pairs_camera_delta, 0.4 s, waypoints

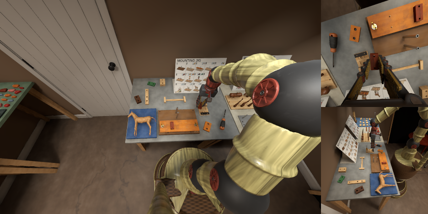R 291 -22 781, 1 51 86, -98 -15 10, 25. Base. Head 0 58. Camera 804, 0 -52 -85

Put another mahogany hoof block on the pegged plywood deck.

position x=-79 y=+98 z=-29 rotation rx=-0.6 ry=-5.4 rz=-8.1 grip=-9 | base forward=+0 left=+0 turn_left=+0.0
